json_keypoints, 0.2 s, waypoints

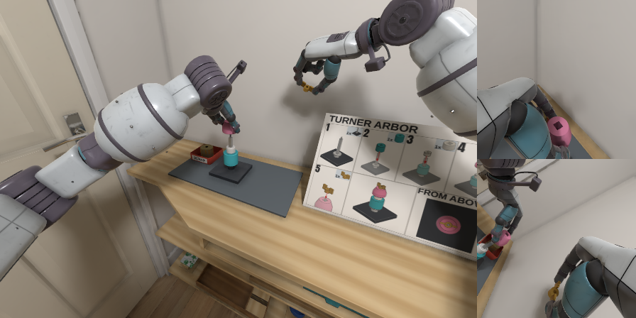R 885 -99 346, 60 9 -79, 38 84 39, 20, tips 22 30 153, 23 85 154, 9 56 78. L 876 146 204, 46 -37 -81, -63 -78 0, 31, tips 21 -23 153, 22 -93 154, 9 -55 79. Base. Head 9 30. Camera 267 14 432, 85 14 -50, 16 -99 0
{"right": {"points": [812.0, -109.5, 440.8, 876.8, -115.4, 338.0, 892.2, -81.9, 353.6], "thumb": [21.7, 30.0, 153.1], "index": [22.7, 85.0, 154.4], "middle": [8.7, 56.0, 78.4]}, "left": {"points": [821.7, 190.6, 301.2, 860.4, 125.9, 204.4, 892.5, 165.3, 204.2], "thumb": [21.4, -22.7, 152.7], "index": [21.9, -93.1, 154.3], "middle": [8.6, -54.9, 79.3]}, "base": [0.0, 0.0, 0.000], "head": [0.159, 0.529]}

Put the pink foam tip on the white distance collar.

{"right": {"points": [812.1, -109.5, 440.7, 879.8, -109.1, 340.8, 889.4, -88.1, 350.6], "thumb": [23.3, 44.1, 150.1], "index": [24.8, 71.5, 151.4], "middle": [8.7, 56.0, 78.3]}, "left": {"points": [820.8, 190.4, 300.1, 864.3, 131.5, 203.4, 886.9, 159.2, 203.2], "thumb": [22.4, -36.8, 150.7], "index": [23.7, -79.1, 152.2], "middle": [8.6, -54.9, 79.2]}, "base": [-0.1, -0.1, 0.000]}
